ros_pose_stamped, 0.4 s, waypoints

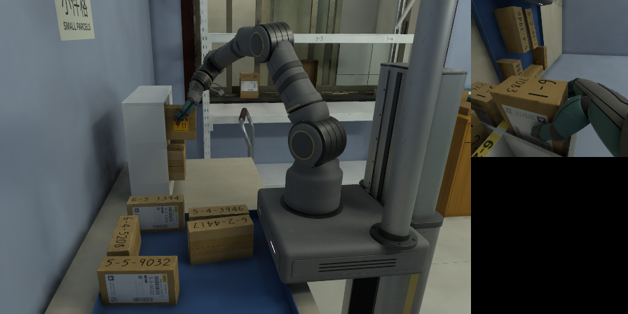R 382 -315 286, 67 -2 -75, 2 100 -1, 41, tips 13 12 105, 18 66 105, 4 67 105. Base. Camera 328 712 527, -11 -93 -34, -99 11 1
pose: {position: {x: 0.3824, y: -0.3149, z: 0.2860}, orientation: {x: 0.008, y: 0.934, z: -0.009, w: 0.356}}
gripper: {position: 0.0414}
thumb: {thumb_x: 0.0126, thumb_y: 0.0125, thumb_z: 0.1046}
index: {index_x: 0.0183, index_y: 0.0662, index_z: 0.1054}
middle: {middle_x: 0.0037, middle_y: 0.0668, middle_z: 0.1055}
base: {forward: 0.0000, left: 0.0000, turn_left: 0.000}

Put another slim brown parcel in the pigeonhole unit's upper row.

pose: {position: {x: 0.4072, y: -0.3149, z: 0.2861}, orientation: {x: 0.008, y: 0.933, z: -0.009, w: 0.359}}
gripper: {position: 0.0266}
thumb: {thumb_x: 0.0132, thumb_y: 0.0375, thumb_z: 0.0986}
index: {index_x: 0.0175, index_y: 0.0497, index_z: 0.1024}
middle: {middle_x: 0.0036, middle_y: 0.0574, middle_z: 0.1033}
base: {forward: 0.0007, left: 0.0000, turn_left: 0.000}
